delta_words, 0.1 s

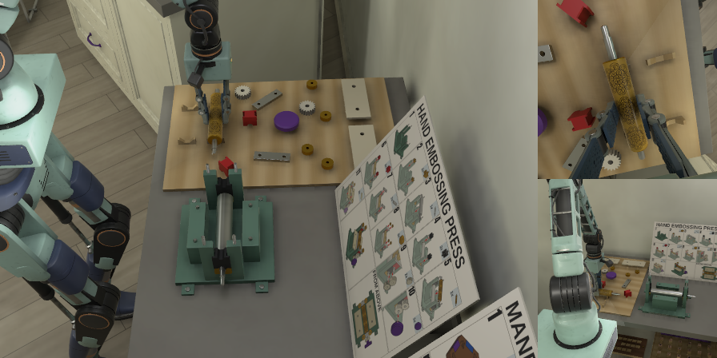R -157 999 1064, 0 100 0, -100 0 -2, 31. Base. Camera 1046, -3 76 65, 100 3 0

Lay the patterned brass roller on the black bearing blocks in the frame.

R up 8 tipaway 0 close 11 B500500500
